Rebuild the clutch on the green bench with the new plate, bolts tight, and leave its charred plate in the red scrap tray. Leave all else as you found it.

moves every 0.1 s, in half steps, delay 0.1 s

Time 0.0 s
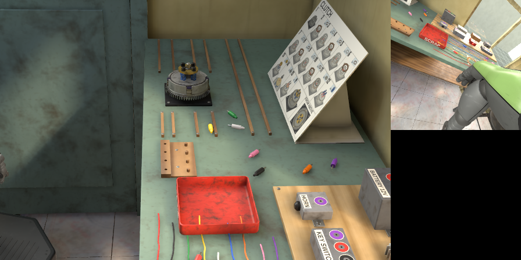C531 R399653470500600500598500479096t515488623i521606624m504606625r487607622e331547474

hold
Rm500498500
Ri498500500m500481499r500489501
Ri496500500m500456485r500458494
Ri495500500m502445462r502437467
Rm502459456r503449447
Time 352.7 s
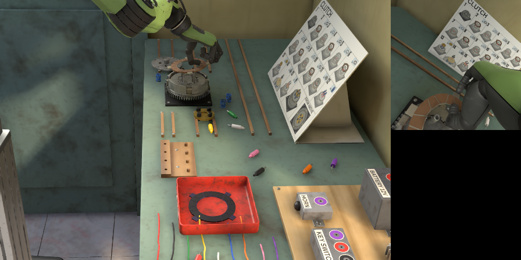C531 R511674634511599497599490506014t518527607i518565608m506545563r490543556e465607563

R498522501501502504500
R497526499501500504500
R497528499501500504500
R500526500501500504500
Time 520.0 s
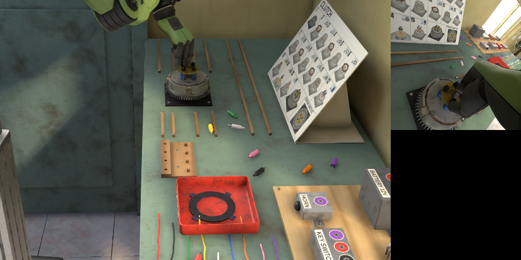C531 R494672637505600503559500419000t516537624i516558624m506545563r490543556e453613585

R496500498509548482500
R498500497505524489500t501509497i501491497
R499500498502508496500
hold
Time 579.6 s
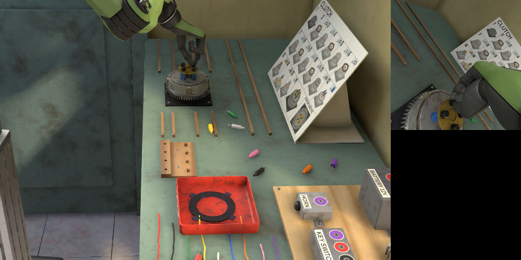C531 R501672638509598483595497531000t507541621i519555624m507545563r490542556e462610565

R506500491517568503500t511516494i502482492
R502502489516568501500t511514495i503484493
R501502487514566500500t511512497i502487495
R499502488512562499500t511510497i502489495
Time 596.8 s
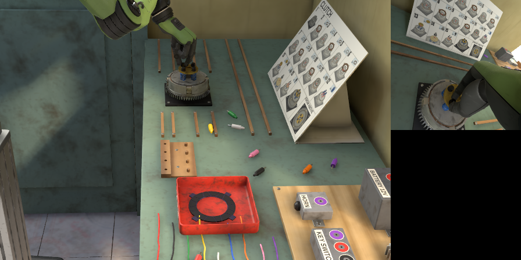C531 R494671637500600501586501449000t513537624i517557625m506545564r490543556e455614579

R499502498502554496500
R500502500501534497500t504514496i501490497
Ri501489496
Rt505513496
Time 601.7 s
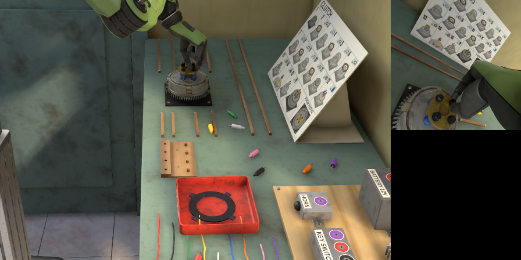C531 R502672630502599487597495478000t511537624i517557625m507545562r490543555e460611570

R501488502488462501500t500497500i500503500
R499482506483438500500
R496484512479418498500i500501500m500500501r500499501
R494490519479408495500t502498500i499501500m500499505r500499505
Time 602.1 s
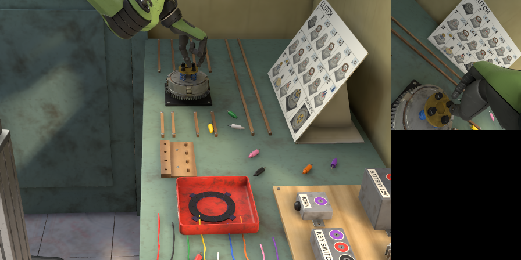C531 R502669631507598479599495511004t511534624i517560625m507545563r490543555e462610566

R492496523483406493500t503498501i499501500m500498507r500499506
R491500526482406488500m500499504r500499506
R490502524481406484500i499501500m500498504r500499505
R491508518484406480500t501500500m500499504r500499504
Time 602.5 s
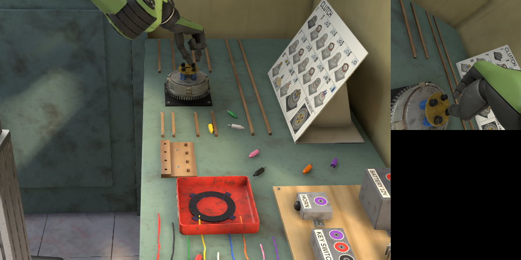C531 R502668636533592479563495577006t514531624i516562625m507543569r490541563e467605555

R490514510488410479500r500499503
R492520503493426483500
R496520498496446488500m499501502
R499514498498470494500
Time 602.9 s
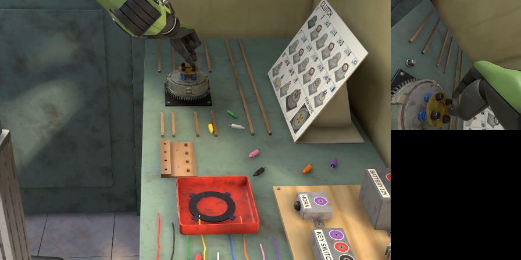C531 R501670638550586494518496598006t515532624i515562625m507543572r490540566e469601549

hold
hold
R499500498500500500500t501500500m500500501
hold
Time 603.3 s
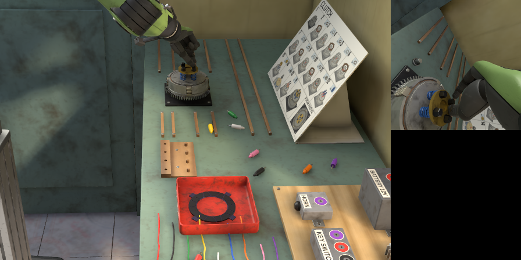C531 R501672638552585498509496600006t514532624i515562625m506543574r490540566e470600548

R500500500t501504500i500496500
Ri501495500
Rt501504500i501495500
Rt501504499i501496499
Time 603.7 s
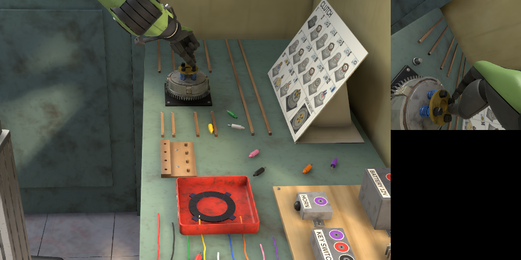C531 R501671638552585498509496600002t515534624i516559626m506543574r490540566e470600548

R500500500501504502500t502512496i502489496m500500497r500500498
R501500502501514504500t502517494i502484493r500500497
R499500503500526507500t501509497i501491497m500500497
R501500504502540510500m500500497r500500497
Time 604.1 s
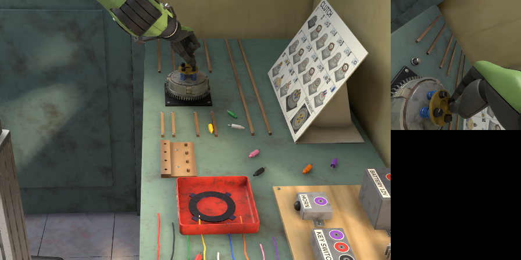C531 R501672638550587494519496598000t514536624i516557625m506543572r490540563e469602549

R503500505503554515500m500500497r500500497
R505500504506560515500t503511496i502489496m500500497
R507500503509562516500t504514495i502487495m500500497r500501497
R506498501511562516500t505516494i503486494m500500497
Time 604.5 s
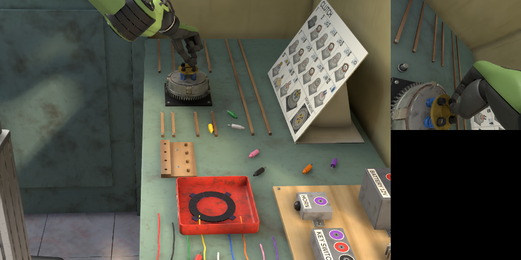C531 R501672638537591482551497586000t513536624i516557625m506544569r490540560e466606554

R504498499512560514500t505519493i503483493m500500497r500501497
R504500499514556513500t506522491i503481491m500500497
R504500499513550508500t507524490i503478489m500500497r500501498
R502498499508532504500i502479490m500501498
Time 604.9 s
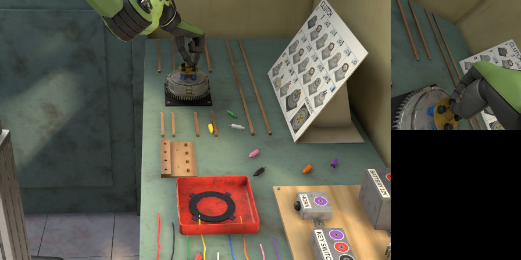C531 R501672638519596479582497557000t512537623i520555624m506544565r490541557e463609561

Rt508524490i500478489r500501499
Rt509518494i500485494m500501499r500501499
Rt510515495i501488495
Rt510512496i500492497
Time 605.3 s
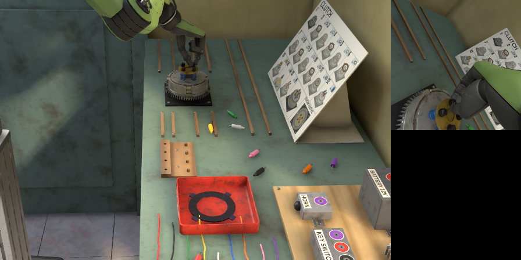C531 R501672638515597479587497549000t511536623i516556625m506545563r490543556e462610563

R499500498500500500500t509513496i502490497
R500500500t503507498i500494498
Rt498500500i500499500
R500496500499498498500t498498500i499501500
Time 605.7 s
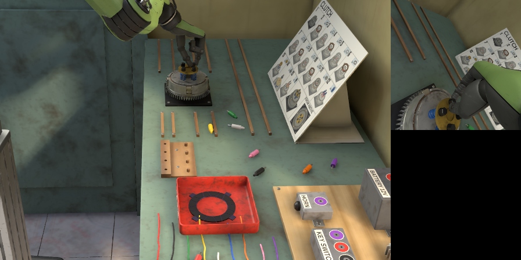C531 R501672638515597479587497549000t513536624i516557625m506545563r490543555e462610563

R500488500498494497500t500497500i500502500
R496484498498490497500
R490482492497486495500m500500501r500500501
R485486486497482495500t501499500i499502500m500500502r500498505
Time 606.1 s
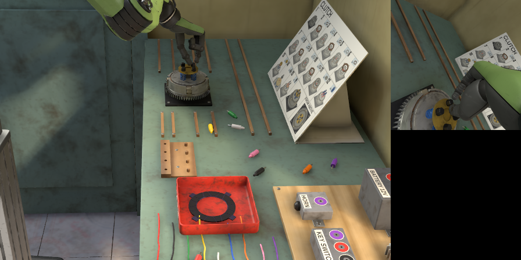C531 R501669637519596479583496555004t512533624i516559625m506545563r490543556e464608561

R481492479497480495500t502499500i499502500m500499507r500497506
R476498475498482497500i499502500m500499504r500498507
R473500472499482498500m500499507r500499505
R476504475497482499500i500501500m500500505r500500504
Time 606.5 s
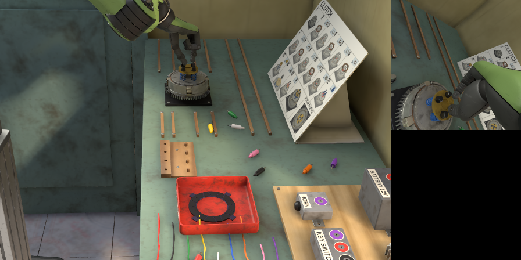C531 R497668633524595480576495565006t514532624i515561625m506544568r490540563e466606555

R482510481497482499500m500500505
R489516491498484501500
R495520496498486501500m500500502
R497516499498492501500
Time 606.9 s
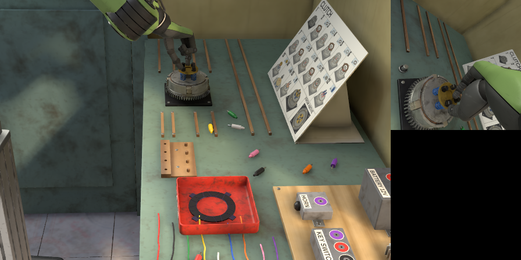C531 R494670630526595481567496574006t514532624i516562625m506544573r490540566e467604549

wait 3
R500500500
Rt501502500i500497500
Rt500503500i500496500
Ri500496500
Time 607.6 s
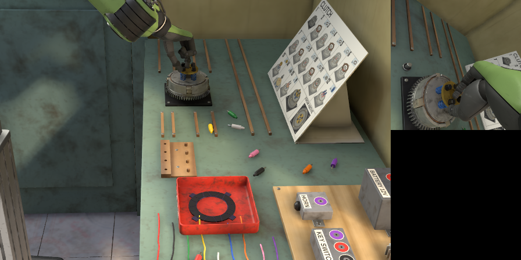C531 R494671630526595481566496575005t514532624i516561625m507544574r490540566e466604549

R500500500t500503500i500497500
R500500500500502500500t500501500
R501500502501512502500t501511496i502488495m500500499r500500499
R503500501503526505500t503524490i505476488m500500497r500500497
